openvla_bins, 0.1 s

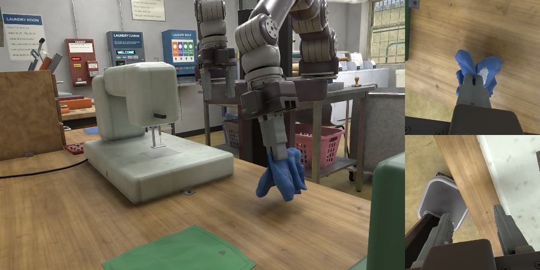R 47 -112 798, 10 99 12, -93 13 -35, 60. L 136 34 522, 15 98 -9, -57 16 81, 2. Camera 1029, -6 -98 -21

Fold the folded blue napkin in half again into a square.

128 128 128 128 128 128 163 127 128 127 123 140 126 1
